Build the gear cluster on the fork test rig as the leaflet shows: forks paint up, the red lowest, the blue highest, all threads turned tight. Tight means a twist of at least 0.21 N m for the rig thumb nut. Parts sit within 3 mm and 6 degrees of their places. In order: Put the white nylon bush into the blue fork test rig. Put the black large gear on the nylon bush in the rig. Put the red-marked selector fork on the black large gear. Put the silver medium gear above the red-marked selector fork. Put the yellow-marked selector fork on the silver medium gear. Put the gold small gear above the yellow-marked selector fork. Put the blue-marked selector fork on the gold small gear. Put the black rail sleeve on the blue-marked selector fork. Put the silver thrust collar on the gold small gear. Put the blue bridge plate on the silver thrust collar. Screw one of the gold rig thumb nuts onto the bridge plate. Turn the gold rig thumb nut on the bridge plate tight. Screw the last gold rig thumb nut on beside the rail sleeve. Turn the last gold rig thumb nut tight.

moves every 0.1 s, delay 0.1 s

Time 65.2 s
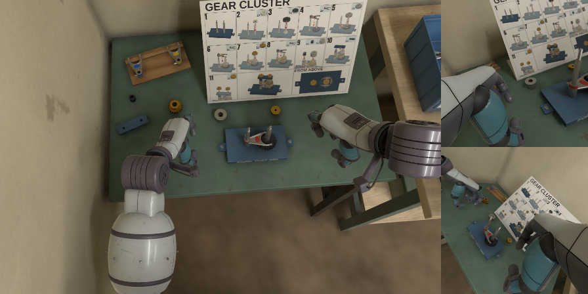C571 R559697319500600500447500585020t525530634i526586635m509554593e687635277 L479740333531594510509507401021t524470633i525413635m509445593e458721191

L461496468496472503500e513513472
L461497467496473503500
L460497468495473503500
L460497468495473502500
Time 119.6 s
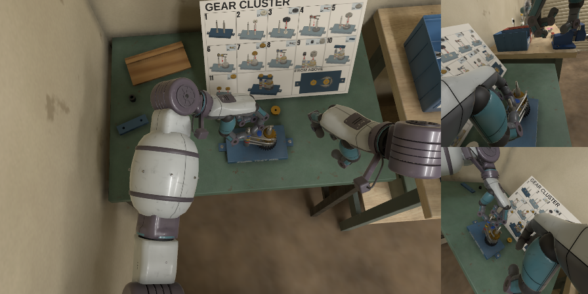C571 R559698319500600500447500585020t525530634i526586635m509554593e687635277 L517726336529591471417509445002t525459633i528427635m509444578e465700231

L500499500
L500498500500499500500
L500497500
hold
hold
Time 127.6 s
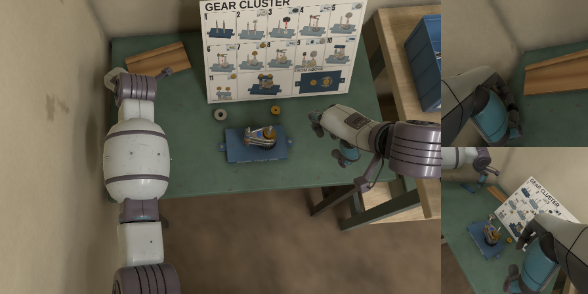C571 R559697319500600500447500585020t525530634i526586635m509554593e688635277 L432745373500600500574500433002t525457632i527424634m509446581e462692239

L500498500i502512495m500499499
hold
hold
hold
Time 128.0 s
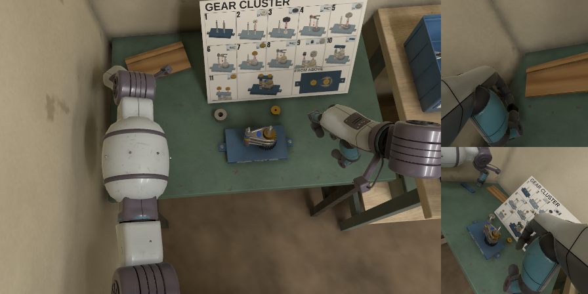C571 R559698319500600500447500585020t525530634i526586635m509554593e688635277 L432743373500600500574500433003t525457632i527424635m509444579e462691239

L506490497500502500500
L514479493500504500500
L526473488500508500500
L536474484500511500500
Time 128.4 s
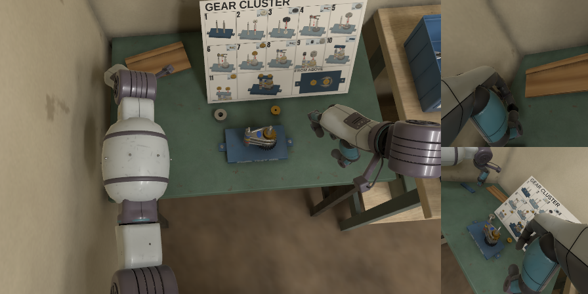C571 R559698319500600500447500585020t525530634i526586635m509554593e688635277 L434739372500600500572500431003t525457632i527425635m509444579e461693237

L542477481500513500500
L543479481499514500500
L544480481499515499500e495510484
L545480481499515499500e495508486
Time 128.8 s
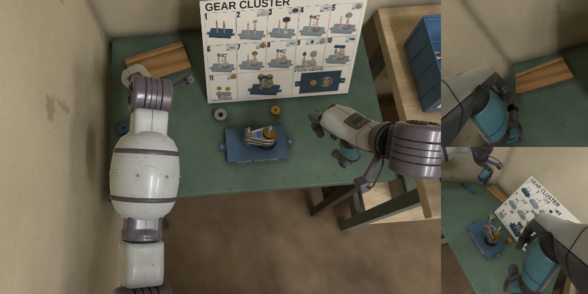C571 R559698319500600500447500585020t525530634i526586635m509554593e688635277 L450729365499600501559502419003t525457632i527425635m509444579e460700229

L545480480499515499500
L545481480499514499500
L545480480499514499500
L545480481499515499500
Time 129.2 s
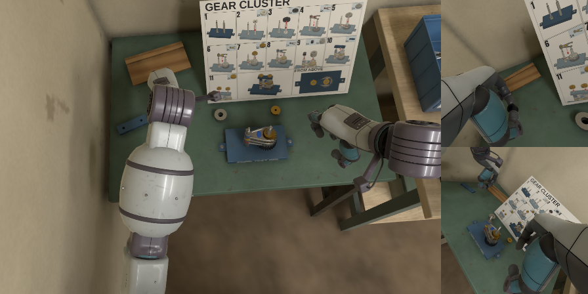C571 R559698319500600500447500585020t525530634i526586635m509554593e688635277 L469721356499600501541502409003t525457632i527425635m509444579e458704224

L545481481499515499500
L546483480499515499500
L547487479499515499500
L548491479499515499500
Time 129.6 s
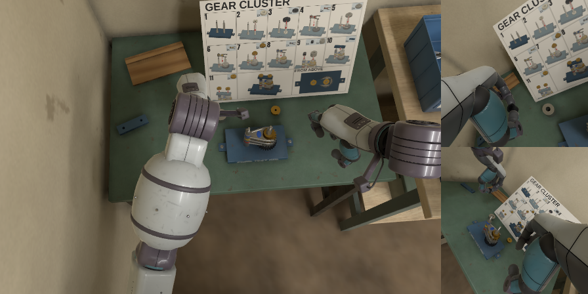C571 R559698319500600500447500585020t525530634i526586635m509554593e688635277 L487713348499600501521502402003t525457632i527425635m509444579e459706221

L548495480499515499500
L546498480499515499500
L536500484499512499500e503503498
L525501489499509499500
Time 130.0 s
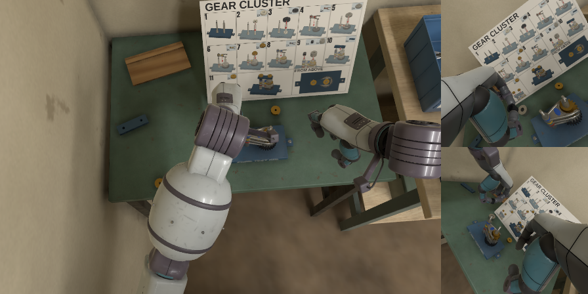C571 R559698319500600500447500585020t525530634i526586635m508554593e688635277 L506710339499600501500501400003t525457632i527425635m509444579e462708220

L513501494
hold
hold
hold
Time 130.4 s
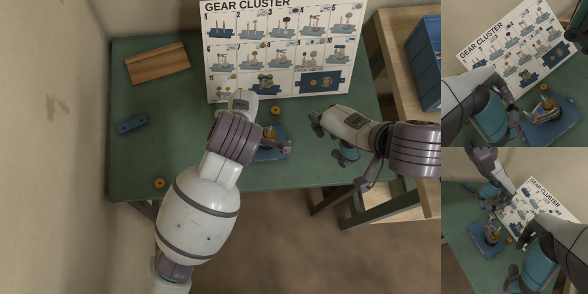C571 R559698319500600500447500585020t525530634i526586635m509554593e687635277 L513711336500600500492500400003t525457632i527425635m509444579e462709219

L504504500
L507508500
L508511500
L506510501
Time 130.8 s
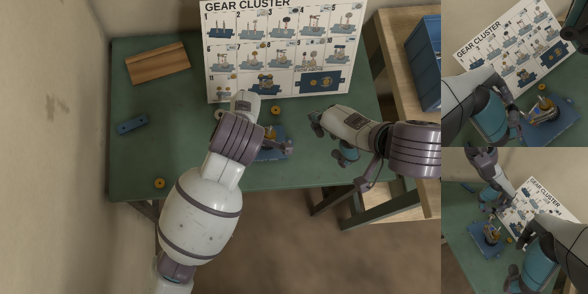C571 R559698319500600500447500585020t525530634i526586635m509554593e687635277 L515713336500600500492500400003t525457632i527425635m509444579e463709219

L503511500
L501511500
L500510499
L500509499
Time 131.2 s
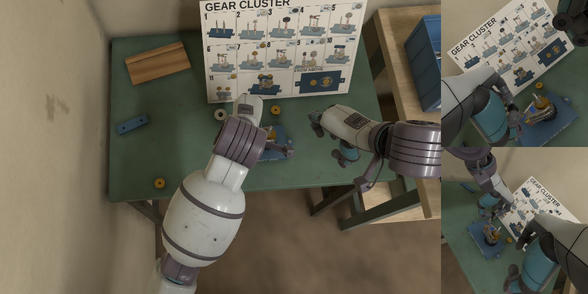C571 R559698319500600500447500585020t525530634i526586635m509554593e687635277 L516717336500600500492500400003t525457632i527425635m509444579e464711218

L500508500t500490496i502512493
L500506501
L500504501
L499503501
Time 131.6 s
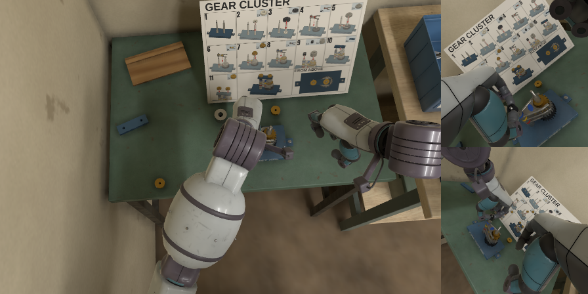C571 R559698319500600500447500585020t525530634i526586635m509554593e687635277 L516720336500600500492500400003t525457632i527425635m509444579e465712216

L499502500
L499500499
L500500499
L501501499
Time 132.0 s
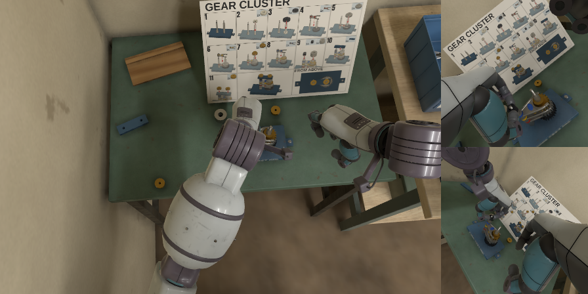C571 R559698319500600500447500585020t525530634i526586635m509554593e688635277 L516721336500600500492500400003t525457632i527425635m509444579e465712216

L502501500
L501501501
hold
L499502500
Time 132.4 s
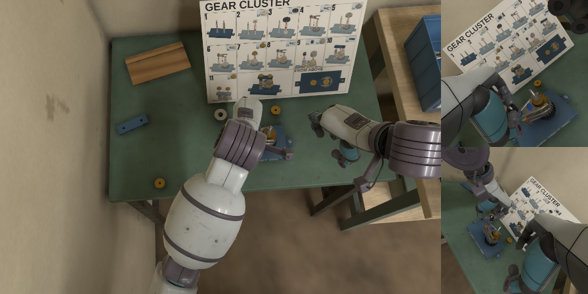C571 R559698319500600500447500585020t525530634i526586635m509554593e687635277 L516721336500600500492500400003t525458632i527425634m509444579e465712216

hold
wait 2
L500500500
L500499500
L499499501
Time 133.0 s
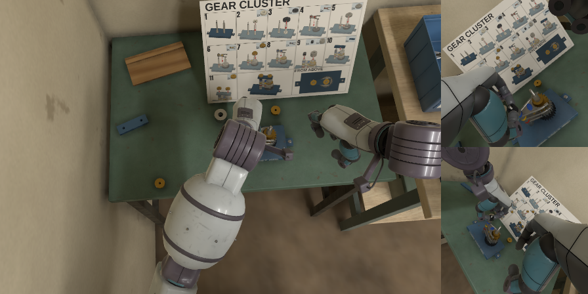C571 R559698319500600500447500585020t525530634i526586635m509554593e687635277 L516721336500600500492500400003t525458632i527425634m509444579e465712216

L499499502
hold
hold
L500502500
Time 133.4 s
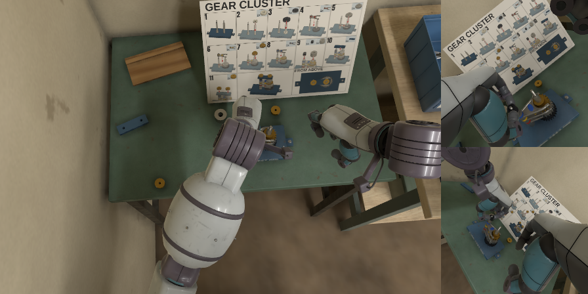C571 R559698319500600500447500585020t525530634i526586635m509554593e687635277 L516721336500600500492500400003t525458632i527425634m509444579e465712216

hold
L500503500
L500502500
hold
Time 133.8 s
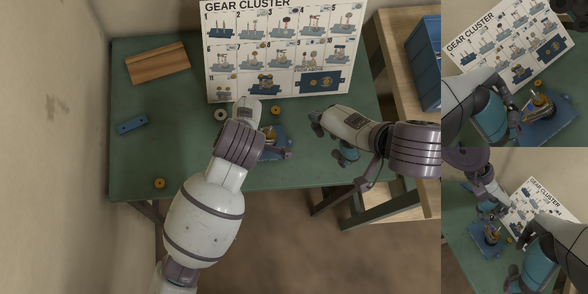C571 R559698319500600500447500585020t525530634i526586635m509554593e688635277 L516722336500600500492500400003t525458632i527425634m509444579e465712216

hold
hold
L500503500
L501506500
L501507500
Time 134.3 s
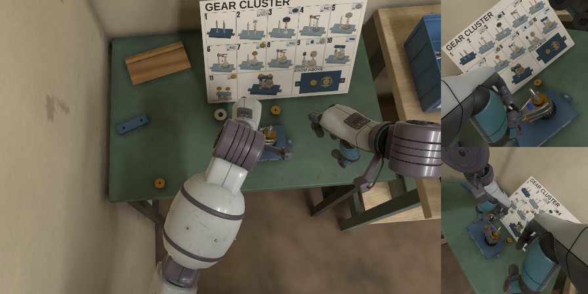C571 R559698319500600500447500585020t525530634i526586635m509554593e688635277 L516723336500600500492500400003t525458633i527425634m509444579e465712216

L501505500
L501505500
L501504500
hold
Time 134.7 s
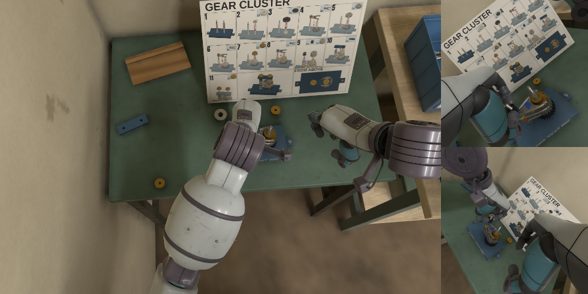C571 R559698319500600500447500585020t525530634i526586635m509554593e687635277 L516725336500600500492500400003t524458633i527425634m509444579e465713215

L501501500
hold
hold
Rt499497500i499503500 L501500500t501495498i501506497
Rt499496500i499504500 Lt501500500i500501500
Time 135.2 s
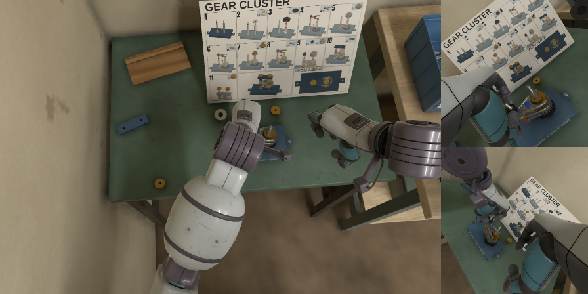C571 R559698319500600500447500585020t525530634i526586635m509554593e687635277 L516725336500600500492500400003t524458633i527425634m509444579e465713215

Lt500501500i500499500
hold
Lt500501500i500499500
L500497500i500499500
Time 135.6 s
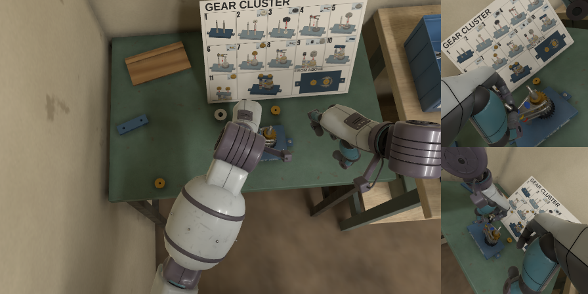C571 R559698319500600500447500585026t524526634i525590635m509554593e688635277 L516725336500600500492500400005t524460633i527424635m509444579e465713215

L500487500t500505500i499495500m500500501
L500475501t500507500i499494500m500501506
L499463502502500500500t500505500m500502509
R498501501500499500500 L497455503505500499500m500502509
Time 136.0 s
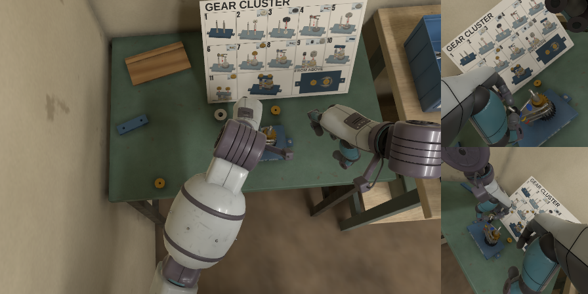C571 R559698319500600500447500585026t524526634i525590635m509554593e688635277 L516720336500600500492500400012t524464633i526419635m509445581e465712217

R488505507500494500500 L494450504510499497500m500500507
R477509515500488500500 L492448506515499496500m500499505
R465513523500482500500 L490448507518498495500
R458515528500479500500 L490448509520498494500
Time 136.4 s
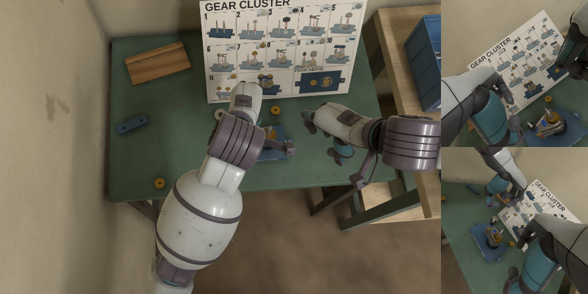C571 R554699322500600500440500580026t524526634i525590635m509554593e684636280 L515700339504599514493514401014t524466633i526417635m509446591e463709219

R455516530500477501500 L490448509521498494500m500500501
R455516530500477501500 L490447509521497495500
R456516529500477501500e456502522 L490447508521497495500e498502495
R456518529500477501500e453503521 L490448507521497494500e501504495
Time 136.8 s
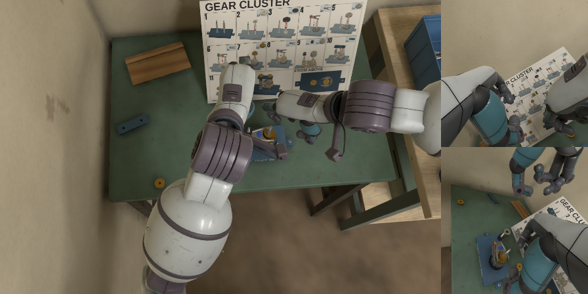C571 R536706334501600500418501557026t524526634i525590635m509554593e668639289 L511677343510590542499542409014t524466633i526417635m509446593e461710217

R458521529500478501500 L487449504522496494500e504506493
R460527528500479501500 L485451500522495495500
R464532527501481502500 L481451494521495496500
R468537525501483501500 L478454488520495496500
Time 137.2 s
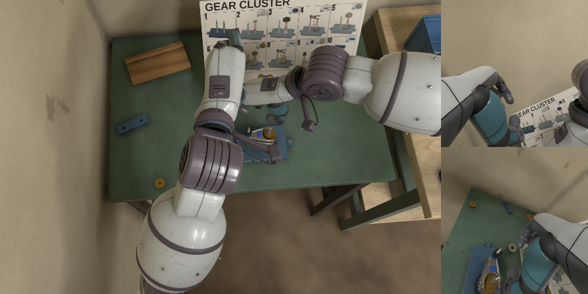C571 R519715346501600499404501528026t524526634i525590635m509554593e647642297 L506655346514573567508566426014t524466633i526417635m509446593e462712215

R473541523501485501500 L475457481519495496500
R477541521501487501500 L472460476519494496500
R483535516501491500500e462521498 L470462473518494497500
R489525510501494500500e472513499 L471464472517494497500
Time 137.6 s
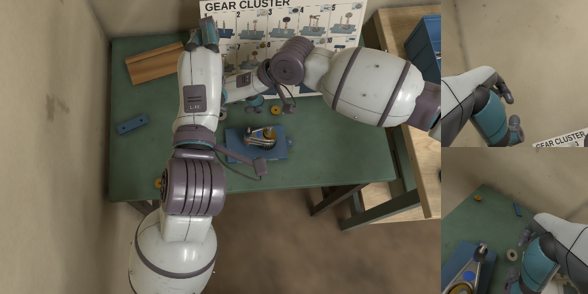C571 R507731356500600499400500505026t524526634i525590635m508554593e626655298 L496635340512552584517583446014t524466633i526417635m509446593e464716209

R495511506501497500500 L471465470517494498500
L471470467516494498500
L471477462515495497500
L472485460514495497500
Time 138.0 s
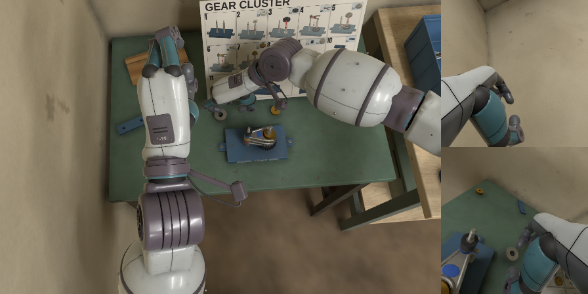C571 R504738359500600500400500499026t524526634i525590635m508554593e619658298 L484620328507531595523592468014t524466633i526417635m509446593e466720202

L478494466511496498500
L485500476507498499500
L493502488
L497502496501499500500
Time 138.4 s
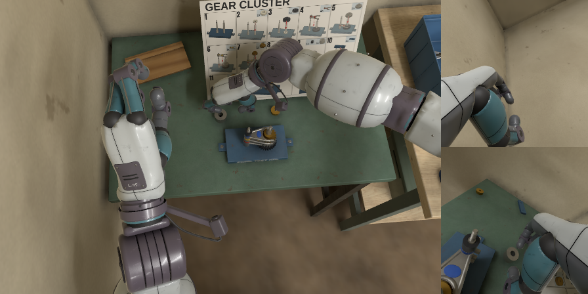C571 R504738358500600500400500500026t524526634i525590635m508554593e619658298 L474615314504516599528595484014t524466633i526417635m509446593e469726190

hold
R500501500
R499501500
R494504500
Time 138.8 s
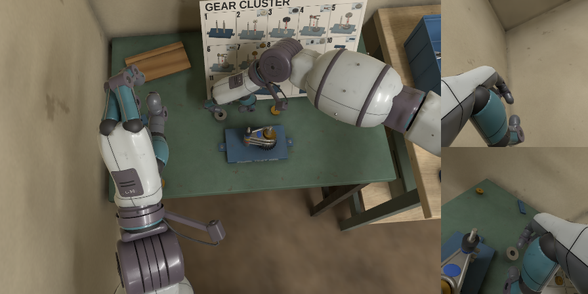C571 R504738358500600500400500500026t524526634i525590635m508554593e619658298 L473616313503515599528595485014t524466633i526417635m509446593e470727189

R489507501
R486511501
R487512501
R491512500
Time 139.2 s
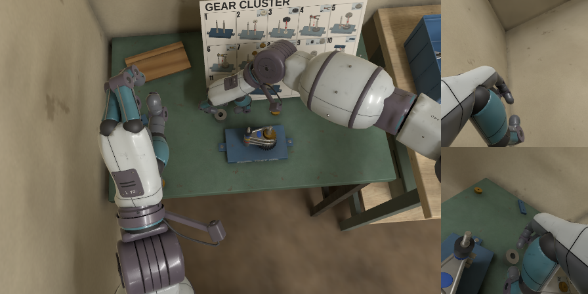C571 R500741359500600500400500500026t524526634i525590635m509554593e614660298 L473616313503515599528595485014t524466633i526417635m509446593e470727189

R496512501
R499512500
R500513500
R500510500
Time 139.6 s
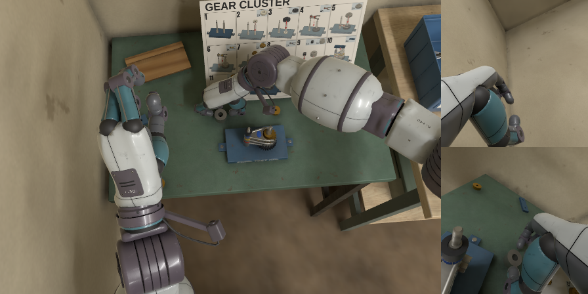C571 R498746359500600500400500500026t524526634i525590635m509554593e610663296 L473615313503515599528595485014t524466633i526417635m509446593e470727189

R500506500
hold
hold
hold
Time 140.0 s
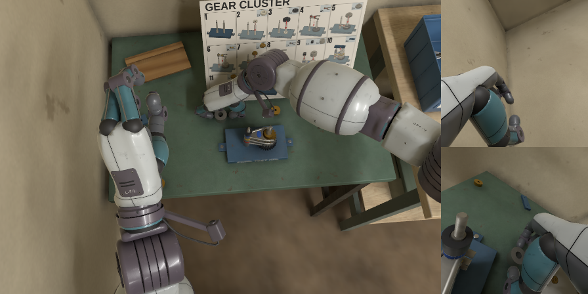C571 R498749359500600500400500500026t524526634i525590635m509554593e609664296 L473616313503515599528595485014t524466633i526417635m509446593e470727189

Rt500504500i500496500
Rt501505500i501495500
Ri501495500
Rt500503500i500498500
Ri500501500
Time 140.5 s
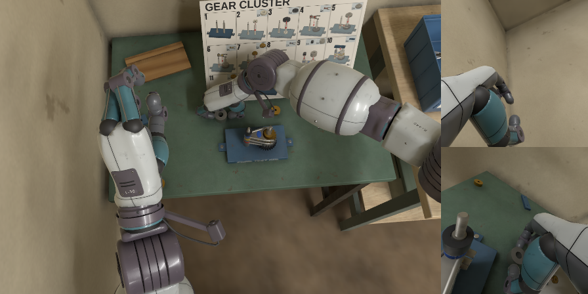C571 R498749359500600500400500500019t524530634i525586635m508554593e609664296 L473616313503515599528595485014t524466633i526417635m509446593e470727189

Rt500502500
Rt500500499i500497499
Rt500504497i501491497m500500497
Rt501508496i502487495m500499496
Rt501510496
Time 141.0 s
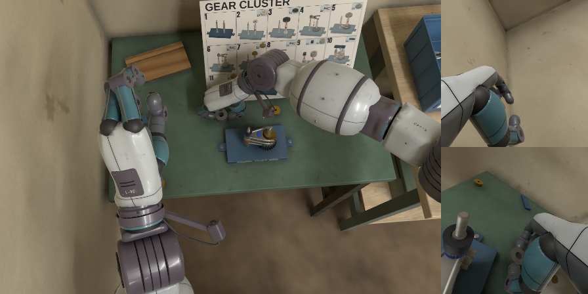C571 R498749359500600500400500500017t524532633i526584635m509555592e609664296 L473616313503515599528595485014t524466633i526417635m509446593e470727189

Rt501512497i502489496m500500496
R500498500t500508499i501492498m500500496
R500495500t500504500i501495499m500500496
R500492500m500500496
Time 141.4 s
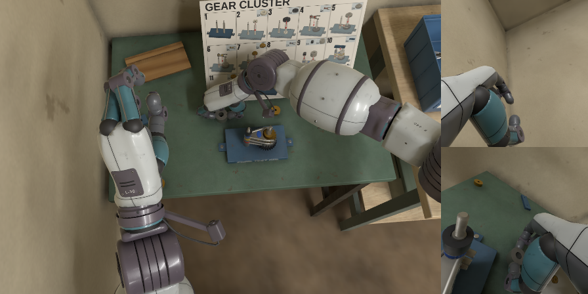C571 R498749359500600500400500500015t525533633i526583635m509554587e609664296 L473616313503515599528595485014t524466633i526417635m509446593e470727189

R500489501t500504498m500500496e502491503
R500489500m500500496e502491503 L500500500
R499489500t500505498i501494498m500500497e502493503
R500494499t500506498i501492497m500501497
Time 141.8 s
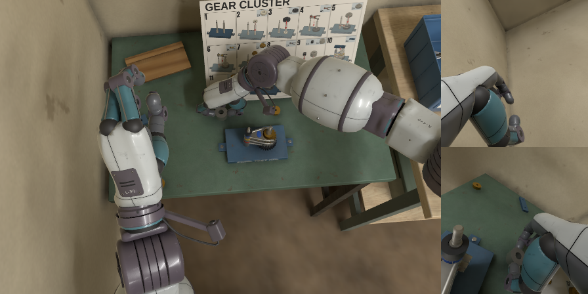C571 R498744359500600500400500500015t525533633i526583635m509554582e610661297 L473615313503515599528595485014t524466633i526417635m509446593e470726189

R500496500t500507498i501491497
Rt500508497i501490496m500502499
Rt501510497i502489496
Rt501511496i502488495
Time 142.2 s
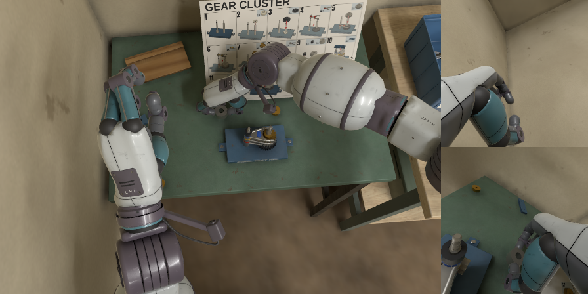C571 R498743359500600500400500500015t525533633i526583635m509555579e611660297 L473615313503515599528595485014t524466633i526417635m509446593e470727189

hold
R501492499t500513496i502487494
R504480497500502500500
R510466494500505500500
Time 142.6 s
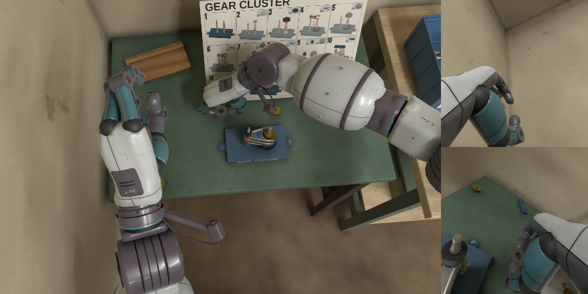C571 R498742359500600500400500500015t525533633i526582635m509556579e611660297 L473616313503515599528595485014t524466633i526417635m509446593e470727189

R518458489500508500500e540473507
R523456485499511500500e546469505
R526456483499513500500e548469503
R529460481499515500500e549471499
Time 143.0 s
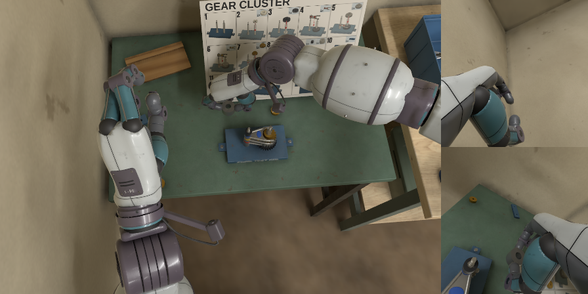C571 R504726355500600500401500511015t524533633i526583635m509556579e626650300 L473615313503515599528595485014t524466633i526417635m509446593e470727189

R533467478499517500500e551473495
R537473476499519500500
R541483474499520500500
R537492476499518500500
